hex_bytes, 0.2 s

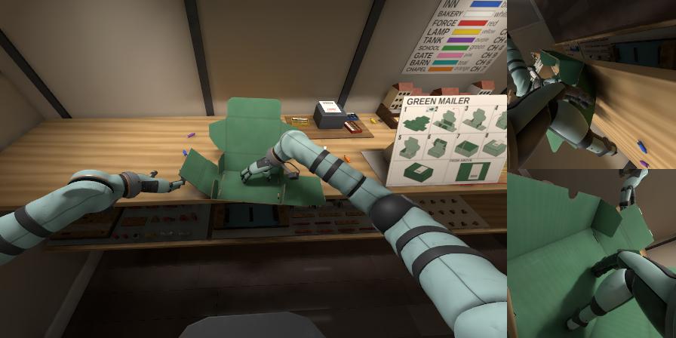R 16 500 416, -3 99 14, -100 -2 -6, 77, tips 10 -7 104, 16 84 105, 3 82 105. L -262 428 370, -7 45 89, -96 -29 7, 69, tips 13 2 105, 18 -80 105, 4 -80 105. Base. Head -3 39. Camera 1362, 1 73 69, 100 -1 0

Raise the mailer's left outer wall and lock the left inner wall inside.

80080080080080080010180080080080080080080080080074F7AC79B8418607911767FF8268008017D08017F67BF800800800800800800
